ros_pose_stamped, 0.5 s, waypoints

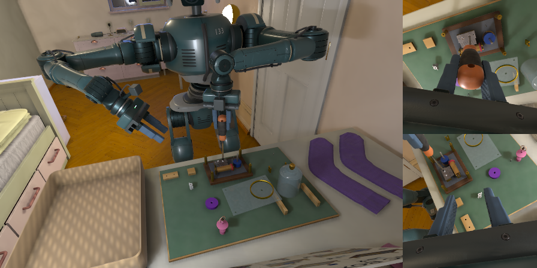R 411 -214 231, 22 69 -69, 95 -31 0, 41. L 375 -12 199, 0 0 -100, 49 87 0, 30. Base. Camera 993 -201 590, -82 15 -55, 23 97 -7
right_pose: {position: {x: 0.4108, y: -0.2141, z: 0.2308}, orientation: {x: -0.743, y: -0.542, z: -0.316, w: 0.230}}
right_gripper: {position: 0.0413}
left_pose: {position: {x: 0.3752, y: -0.0117, z: 0.1995}, orientation: {x: 0.255, y: 0.967, z: 0.001, w: 0.001}}
left_gripper: {position: 0.0301}
base: {forward: 0.0000, left: 0.0000, turn_left: 0.000}

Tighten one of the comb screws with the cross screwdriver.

right_pose: {position: {x: 0.4117, y: -0.2133, z: 0.2305}, orientation: {x: -0.743, y: -0.544, z: -0.316, w: 0.229}}
left_pose: {position: {x: 0.3747, y: -0.0136, z: 0.1955}, orientation: {x: 0.606, y: 0.795, z: 0.003, w: 0.000}}
left_gripper: {position: 0.0000}
base: {forward: 0.0001, left: -0.0001, turn_left: 0.000}
